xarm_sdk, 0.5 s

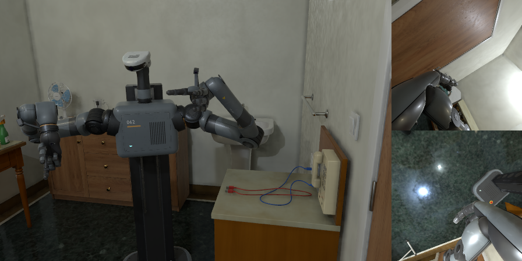R 396 -359 273, 89 12 -45, -45 1 -89, 41, tips 17 7 124, 27 85 125, 6 44 75, -13 40 67. L 543 121 528, 58 -81 9, -81 -58 5, 96, tips 17 13 122, 29 -106 123, 6 -107 125, -18 -107 121. Base. Camera 1468 11 661, -95 15 -26, 16 99 -3
right.set_servo_cartesian([396.4, -358.7, 273.1, -116.7, 3.4, -84.1])
right.set_gripper_position(360)
right.move_thumb(16.6, 7.5, 123.9)
right.move_index(27.1, 85.2, 124.9)
right.move_middle(5.6, 44.1, 75.0)
right.move_ring(-13.1, 40.3, 66.8)
left.set_servo_cartesian([543.3, 120.9, 527.5, 26.5, -83.9, 99.0])
left.set_gripper_position(850)
left.move_thumb(16.9, 12.6, 122.0)
left.move_index(29.1, -106.0, 123.5)
left.move_middle(5.6, -106.7, 124.6)
left.move_ring(-18.0, -107.0, 121.0)
base.move(0.0, 0.0, 0.0)

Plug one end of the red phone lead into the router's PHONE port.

right.set_servo_cartesian([396.2, -358.7, 273.2, -116.7, 3.4, -84.1])
right.set_gripper_position(359)
right.move_thumb(16.7, 8.2, 123.9)
right.move_index(27.3, 84.5, 124.9)
right.move_middle(5.6, 44.1, 75.1)
right.move_ring(-13.2, 39.8, 67.1)
left.set_servo_cartesian([542.9, 120.8, 527.7, 26.2, -83.9, 99.3])
left.set_gripper_position(626)
left.move_index(29.1, -105.0, 123.5)
left.move_middle(5.6, -43.6, 75.7)
left.move_ring(-13.5, -39.9, 67.8)
